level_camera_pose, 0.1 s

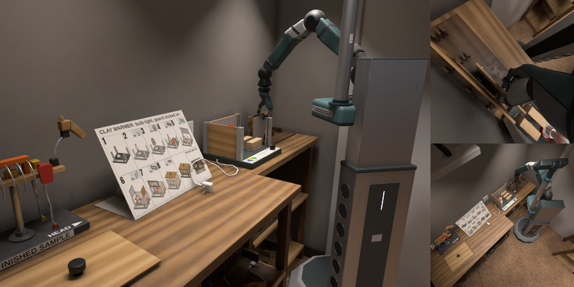R 246 322 1761, -51 80 32, 68 60 -42, 5, tips 16 45 122, 23 63 100, 5 67 107. Base. Camera 471, 0 27 96, 100 0 0
R561581690449580532568560458005t500500500i500500500m500500500 B500500500

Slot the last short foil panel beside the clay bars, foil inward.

R561584690449580532568560458004
